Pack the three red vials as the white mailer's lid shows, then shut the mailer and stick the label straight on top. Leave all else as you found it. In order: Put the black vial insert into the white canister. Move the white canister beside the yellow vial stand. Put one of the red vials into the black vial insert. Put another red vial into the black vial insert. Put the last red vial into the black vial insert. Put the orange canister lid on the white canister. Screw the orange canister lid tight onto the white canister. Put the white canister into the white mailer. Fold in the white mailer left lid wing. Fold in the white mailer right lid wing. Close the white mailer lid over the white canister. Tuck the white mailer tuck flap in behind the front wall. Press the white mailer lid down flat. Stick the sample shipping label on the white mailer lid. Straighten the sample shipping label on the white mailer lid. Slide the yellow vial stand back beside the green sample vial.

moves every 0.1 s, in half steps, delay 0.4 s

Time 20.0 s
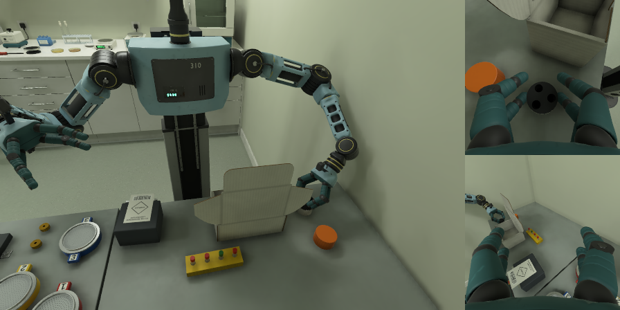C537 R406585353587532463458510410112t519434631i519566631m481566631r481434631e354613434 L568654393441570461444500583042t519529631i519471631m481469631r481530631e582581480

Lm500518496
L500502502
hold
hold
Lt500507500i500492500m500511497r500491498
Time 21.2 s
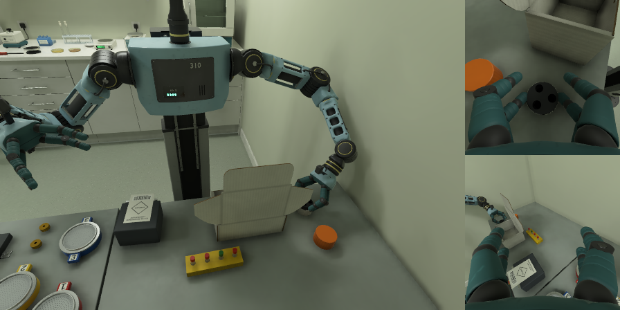C537 R406585353587532463458510410112t519434631i519566631m481566631r481434631e354613434 L568657393441571461444500583067t519542631i519459632m481468631r481533631e582583480

hold
hold
Lm500498500
L500506500
L500512500
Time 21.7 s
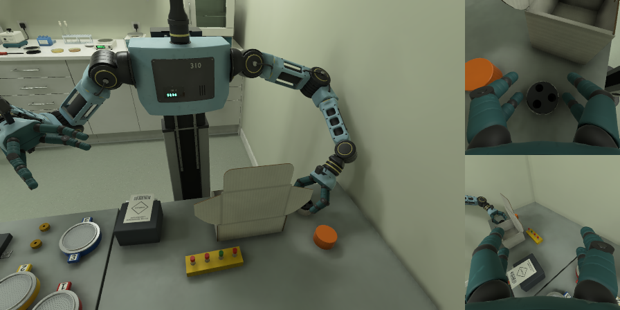C537 R406585353587532463458510410112t519434631i519566631m481566631r481434631e354613434 L568657393441571461444500583074t519545631i519455631m481458631r481542631e582583480

L502516500
L502516502
L500512502
hold
hold
Lt500493500i500506499m500508500r500492500
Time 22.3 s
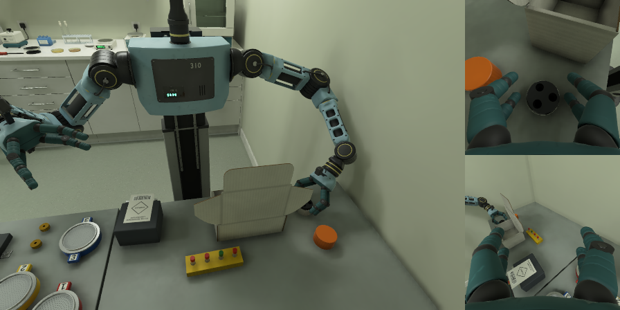C537 R406585353587532463458510410112t519434631i519566631m481566631r481434631e354613434 L568659393441571461444500583074t519545631i519455631m481455631r481545631e581584479

Lt500488500i500511499m500512500r500488500
Lt500489500i500511500
Lt500495500i500508500m500509500r500492500
Lt500485497i500524495m500525495r500476495
Lt500476493i500537487m500539486r500461486
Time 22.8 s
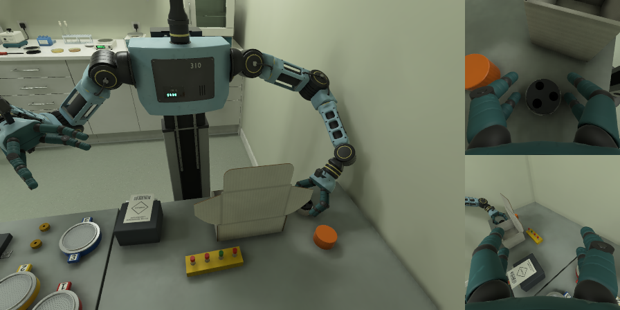C537 R406585353587532463458510410112t519434631i519566631m481566631r481434631e354613434 L568661393441570460444500583072t519544631i519456631m481456631r481544631e581585479

Li500532489m500538487r500462487
Lt500511502i500485503m500501500r500498500
Lt500519505i500473508r500498500
Lr500497500
Lm500503500r500495500
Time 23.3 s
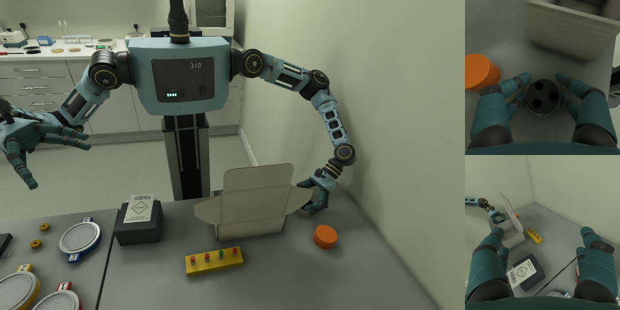C537 R406585353587532463458510410112t519434631i519566631m481566631r481434631e354613434 L568661393441571461444500583023t519522629i519483628m481467631r481534631e581585479

Lm500504500
Lr500494500
L500492502m500505500
L500480502m500506500r500493499
L496470502502506498500
